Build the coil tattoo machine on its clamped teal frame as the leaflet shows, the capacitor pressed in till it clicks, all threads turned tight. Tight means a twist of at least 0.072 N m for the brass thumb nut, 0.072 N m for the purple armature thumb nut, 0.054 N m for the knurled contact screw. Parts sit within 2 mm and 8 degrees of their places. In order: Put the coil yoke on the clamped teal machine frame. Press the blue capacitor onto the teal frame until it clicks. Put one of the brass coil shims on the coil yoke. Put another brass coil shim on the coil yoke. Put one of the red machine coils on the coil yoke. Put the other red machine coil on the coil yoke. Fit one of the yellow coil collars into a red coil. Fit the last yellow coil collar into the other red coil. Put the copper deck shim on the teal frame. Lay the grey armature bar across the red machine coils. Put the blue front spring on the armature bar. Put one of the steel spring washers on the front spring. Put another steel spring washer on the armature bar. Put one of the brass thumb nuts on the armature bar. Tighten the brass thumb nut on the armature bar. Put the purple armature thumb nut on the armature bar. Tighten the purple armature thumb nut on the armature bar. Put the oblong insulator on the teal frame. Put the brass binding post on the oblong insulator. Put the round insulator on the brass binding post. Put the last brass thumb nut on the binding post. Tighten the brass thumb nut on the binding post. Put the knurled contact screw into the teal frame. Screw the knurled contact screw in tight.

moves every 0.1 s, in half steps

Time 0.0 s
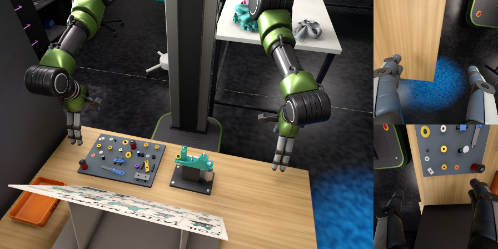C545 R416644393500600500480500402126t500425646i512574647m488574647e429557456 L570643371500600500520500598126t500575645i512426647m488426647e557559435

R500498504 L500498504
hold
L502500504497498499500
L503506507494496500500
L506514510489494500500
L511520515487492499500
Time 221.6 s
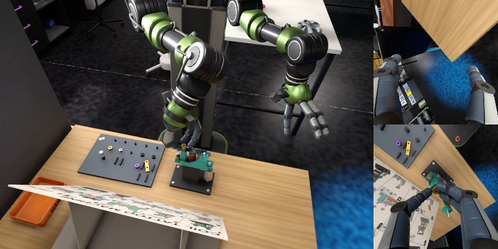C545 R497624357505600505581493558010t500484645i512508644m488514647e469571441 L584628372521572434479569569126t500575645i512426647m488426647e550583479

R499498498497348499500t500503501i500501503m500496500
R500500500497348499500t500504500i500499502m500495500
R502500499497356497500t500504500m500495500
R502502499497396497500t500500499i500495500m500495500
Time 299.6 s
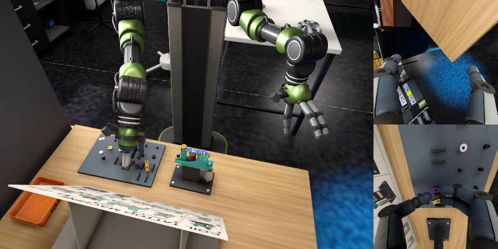C545 R458657365499600495517505598012t500485630i512514630m488514631e450583469 L584628372521572434479569569126t500575645i512426647m488426647e550583479

R497506503
hold
hold
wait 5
R503498501
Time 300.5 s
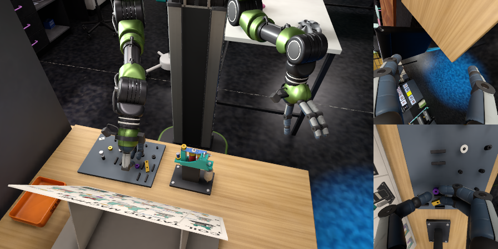C545 R458658365499600495517505598012t500485630i512514630m488514631e449583469 L584628372521572434479569569126t500575645i512426647m488426647e550583479

hold
hold
hold
R500514500
R502526499
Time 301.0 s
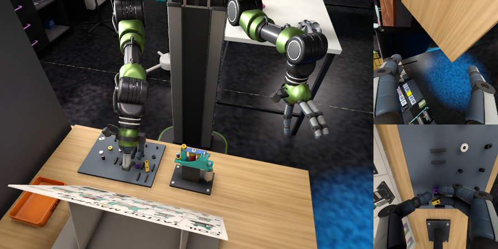C545 R458658365499600495517505598012t500485630i512514630m488514631e450583469 L584628372521572434479569569126t500575645i512426647m488426647e550583479

R503530501499498498500
R501524502
hold
hold
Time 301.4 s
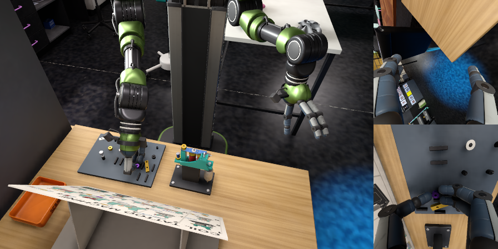C545 R459663365500600495516505599012t500485630i512514630m488514631e450583467 L584628372521572434479569569126t500575645i512426647m488426647e550583479

hold
Rt500504500i500496500m500496500
Rt500505500i500495500m500495500
Rt500505500m500495500
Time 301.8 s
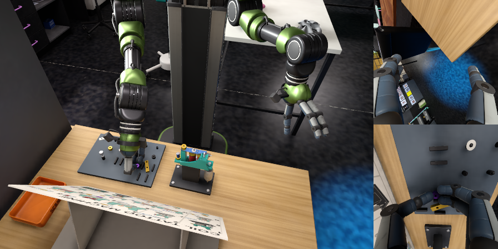C545 R459663365500600495516505599006t500488630i512510631m488511631e450583467 L584628372521572434479569569126t500575645i512426647m488426647e550583479

Rt500505500i500495500m500495500
Rt500505500i500495500m500500499
Rt500501500i500495500
Rt500502498i500500499m500496497
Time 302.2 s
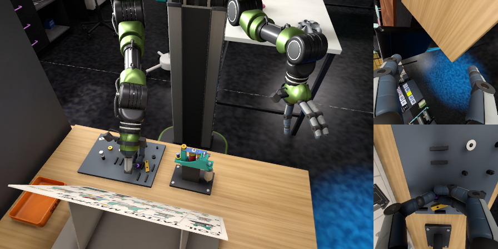C545 R459662365500600494516505599000t500491630i512506631m488511632e450583467 L584628372521572434479569569126t500575645i512426647m488426647e550583479

Rt500503497i500500498m500494497
hold
Rm500494498
Rt500504498
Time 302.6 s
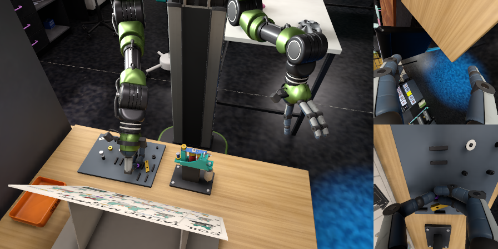C545 R459663365500600495516505599001t500490629i512506629m488511631e450583468 L584628372521572434479569569126t500575645i512426647m488426647e550583479

hold
hold
R501496502
R501486502
R501462502
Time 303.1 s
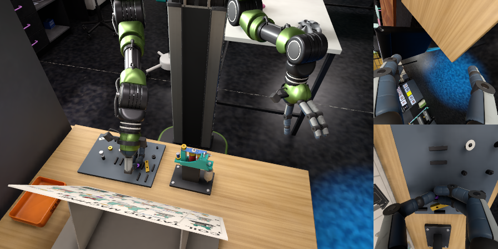C545 R459662365500600495516505599001t500491629i512506629m488511632e450583468 L584628372521572434479569569126t500575645i512426647m488426647e550583479

R504432500
R518400497500504500500
R538380493500508500500
R566378487501516502500
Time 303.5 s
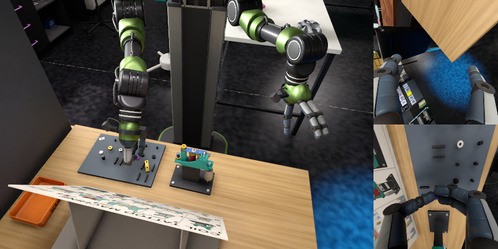C545 R460651365500600494517506598001t500491629i512506629m488511632e450583470 L584628372521572434479570569126t500575645i512426647m488426647e550583479

R593388483503522501500
R612400477502528499500
R622406475502528499500
R626410474502530499500
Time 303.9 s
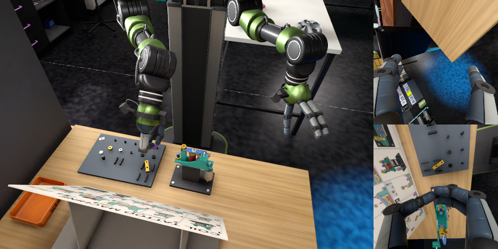C545 R475632362499600495530505595001t500491629i512506629m488511632e455581462 L584628372521572434479569569126t500575645i512426647m488426647e550583479

R624414476502528499500
R613428479502528499500
R597450483502524499500
R569484489502518499500
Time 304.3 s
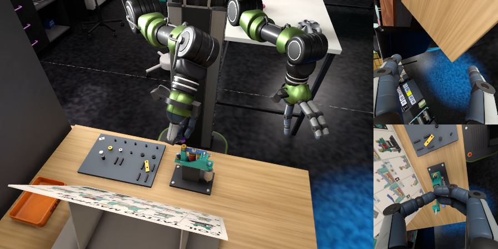C545 R498618357498600496546504588001t500491629i512506629m488511632e466576450 L584628372521572434479569569126t500575645i512426647m488426647e550583479

R543514493m500493496
R518534497
R504538500
R499528503
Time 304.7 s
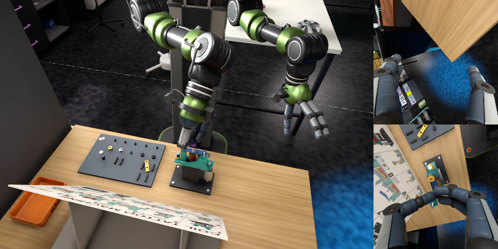C545 R503622356498600497550503586001t500491629i512506629m488511632e469574447 L584628372521572434479569569126t500575645i512426647m488426647e550583479

hold
hold
hold
hold
hold
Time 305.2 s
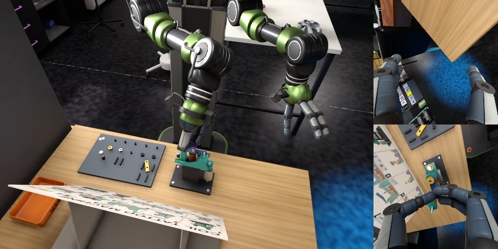C545 R503624356498600497550503587001t500491629i512506629m488511632e469574447 L584628372521572434479569569126t500575645i512426647m488426647e550583479

hold
hold
hold
R497498503
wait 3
R498502501506500498500
R500504500510500498500
R500506500510500498500
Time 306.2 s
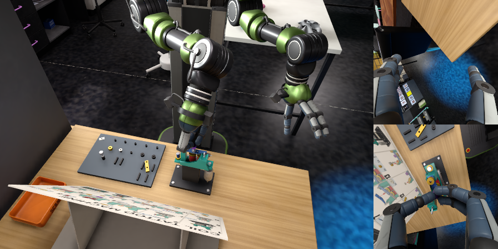C545 R503624356499600500550501587001t500491629i512506629m488511632e469573446 L584628372521572434479569569126t500575645i512426647m488426647e550583479

R500506500
R498508501
R499508503
hold
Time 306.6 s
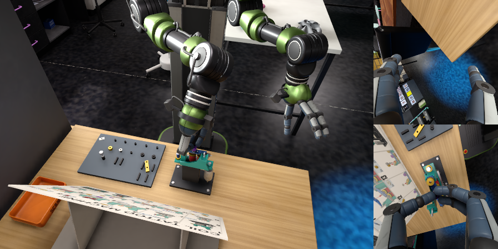C545 R503626356499600502550498587000t500491629i512506629m488511632e470573445 L584628372521572434479569569126t500575645i512426647m488426647e550583479

Rt500502499
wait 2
Rt500501499m500496497
Rt500501500m500499500
Rt500498500i500502500m500502500
Rt500497500i500503500m500503500
Rt500495500i500505500m500505500
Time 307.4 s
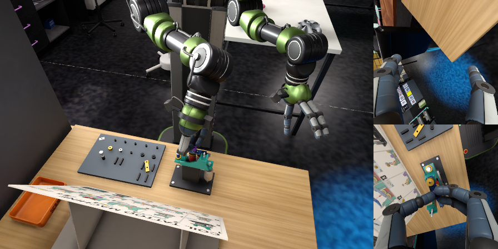C545 R503626356499600502550499587002t500490629i512506629m488512632e470573445 L584628372521572434479569569126t500575645i512426647m488426647e550583479

Rm500503500
Ri500504501
Rt500498500i500503501m500500499
R499492503i500503501m500499499
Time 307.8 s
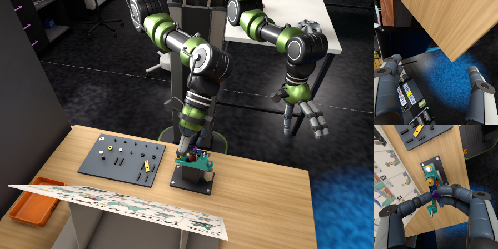C545 R503626356499600502550499587011t500486629i512511629m488515632e470573445 L584628372521572434479569569126t500575645i512426647m488426647e550583479

R499482503i500502501
R499474503
R499470503i500501501
R499476503
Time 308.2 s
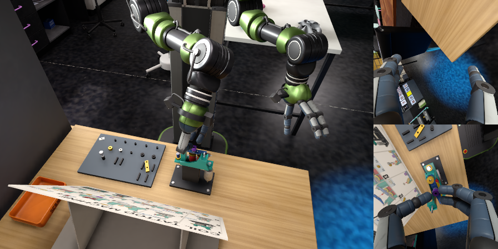C545 R503623356499600502550499587012t500485629i512513630m488515631e470573445 L584628372521572434479569569126t500575645i512426647m488426647e550583479

R497484503
hold
hold
hold
Rt500500501
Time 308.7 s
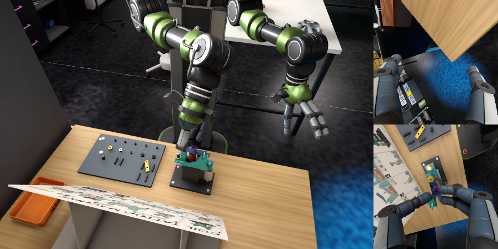C545 R503621356499600502550499587012t500485629i512514630m488515631e470573445 L584628372521572434479569569126t500575645i512426647m488426647e550583479

Rt500493507i500507506m500506506
Rt500474517i500525516m500524515
Rt500454517i500541517m500541517
Rt500452510i500548510m500548510
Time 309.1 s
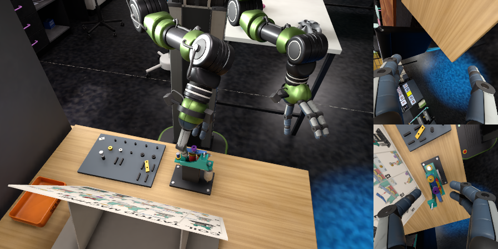C545 R503621356499600502550499587074t500453648i512543648m488544648e470573445 L584628372521572434479569569126t500575645i512426647m488426647e550583479

hold
Rt500482498m500519498
Rt500491498i500511498m500510498
hold
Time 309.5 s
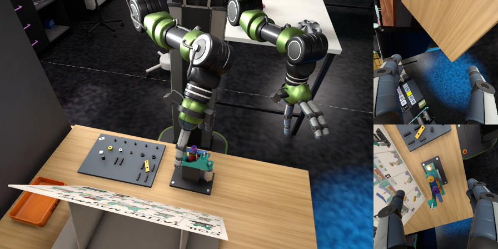C545 R503621356499600502550499587126t500427646i512569648m488570648e470573445 L584628372521572434479569569126t500575645i512426647m488426647e550583479

R500498500500496500500t500502499i500498499m500498499
R501494497501472497500t500512500i500489500m500489500
R502490495503448497500i500489500
R501494493505436496500t500510499i500489499m500490499
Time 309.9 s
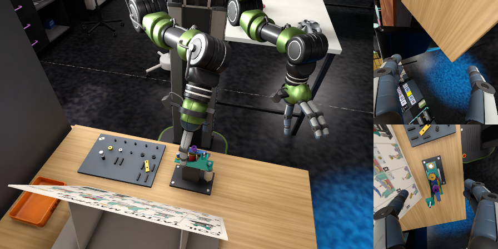C545 R504620355500600504534497594109t500436646i512562647m488562647e469573445 L584628372521572434479569569126t500575645i512426647m488426647e550583479

R503500492505440496500t500510499i500490499m500490499
R502504495503460497500t500510500i500489500m500490500
Rt500512500i500488500m500488500
Rt500512500i500487500m500488500
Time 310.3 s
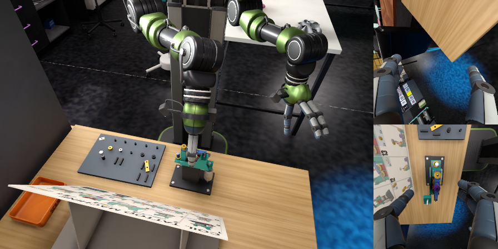C545 R504621354500600505512495599088t500447646i512551647m488552647e467573445 L584628372521572434479569569126t500575645i512426647m488426647e550583479

Rt500511500i500488500m500489500
Rt500511500i500488500m500488500
R497498503t500512500i500488500m500488500
Rt500512500i500488500m500488500
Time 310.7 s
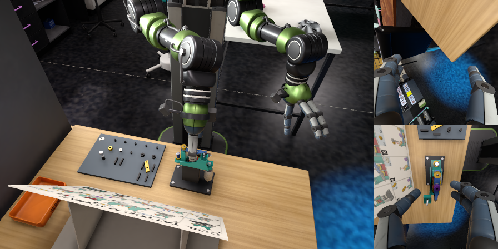C545 R504621354500600505512495599056t500462646i512534647m488536647e467573445 L584628372521572434479569569126t500575645i512426647m488426647e550583479

Rt500512500i500488500m500488500
Rt500512500i500488500m500488500
Rt500513500i500488500m500488500
Rt500513500i500489500m500488500
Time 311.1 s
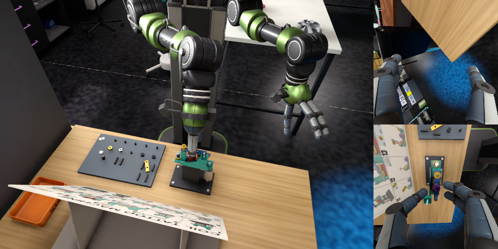C545 R504621354500600505512495599028t500477646i512521647m488522647e467573445 L584628372521572434479569569126t500575645i512426647m488426647e550583479

Rt500504499i500497499m500497499
Rt500504500i500497500m500497500
Rt500503499m500498499
Rt500506498i500496499m500495499
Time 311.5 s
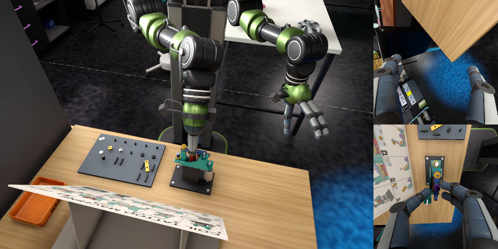C545 R504621354500600505512495599017t500483645i512517647m488518646e467573445 L584628372521572434479569569126t500575645i512426647m488426647e550583479

Rt500501500i500499500m500499500
Rt500503499i500497499m500498499
Rt500499501i500500501m500499501
Rt500501500i500499500m500499500
Rt500504499i500497499m500497499
Rt500499500i500500501m500500501
Rt500498501i500501501m500500501
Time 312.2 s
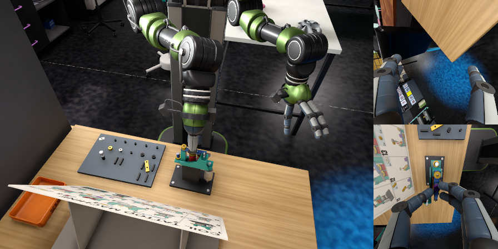C545 R504621354500600505512495599011t500486644i512514646m488514646e467573445 L584628372521572434479569569126t500575645i512426647m488426647e550583479

R499502503m500501501
R499510503
R500514504
R500516504
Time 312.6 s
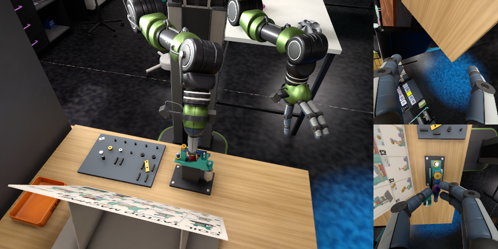C545 R504623354500600505512495599014t500484646i512515647m488515647e467574445 L584628372521572434479569569126t500575645i512426647m488426647e550583479

R499510503t500505500i500494500m500495500
R499506503497498499500
Rt500505500i500494500m500495500
Rt500505500i500493499m500494500
